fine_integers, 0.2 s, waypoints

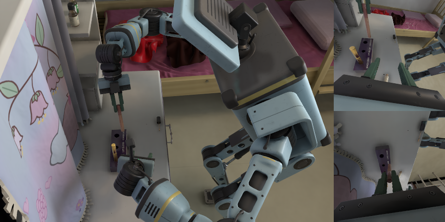R 536 -52 918, -7 40 -91, -100 -8 4, 14. L 469 144 877, -21 -79 -58, -96 27 -2, 52. Base. Camera 483 800 1805, -10 -67 -73, -99 13 2
53623,-5236,91814,-20902,19354,4769,1354,46871,14398,87727,13785,-18319,7337,5158,0,0,0

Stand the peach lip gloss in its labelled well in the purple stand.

55592,-970,91578,-24023,17545,3073,374,47635,18822,86032,13364,-18488,6768,5158,54,-48,1
